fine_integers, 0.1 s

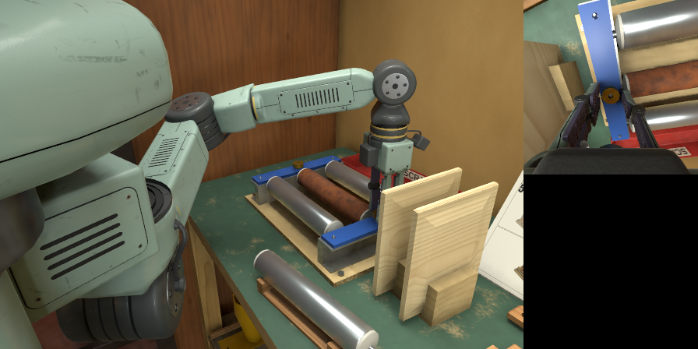R 717 -65 95, 0 0 -100, 52 86 0, 36. Base. Camera 104 -343 477, 65 64 -42, 68 -73 -6
71677,-6540,9513,-8439,-30255,-14,3590,0,0,0

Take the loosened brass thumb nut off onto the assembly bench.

71697,-6603,9417,-15636,-27235,-16,3590,4,1,0
